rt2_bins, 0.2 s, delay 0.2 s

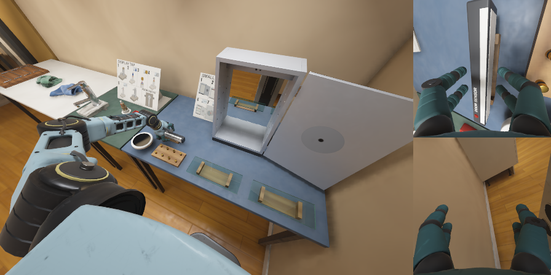R -76 -238 616, -89 -22 -40, -1 89 -46, 112, tips 19 -66 131, 19 66 131, -19 66 131, -19 -66 131. L 497 532 846, 41 2 -91, -91 -7 -41, 52, tips 19 34 131, 19 -34 131, -19 -34 131, -19 34 131. Base. Camera 119 41 1479, 56 32 -76, 50 -87 0

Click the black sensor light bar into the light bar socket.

0 128 128 128 128 128 128 0 128 128 128 128 128 128 128 128 128 128 128 128 128 128 128 128 128 128 149 128 124 128 128 132 128 128 132 128 128 124 128 128 128 128
